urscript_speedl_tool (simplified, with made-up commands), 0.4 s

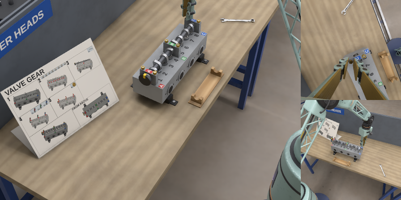R 166 1236 1645, 0 100 0, 46 0 -89, 20. Camera 1438, 0 74 67, 100 0 0

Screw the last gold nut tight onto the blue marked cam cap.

speedl(in_tool([0.002, 0.001, 0.000, 0.00, -0.01, -1.53]), a=5)
rq_move(226)
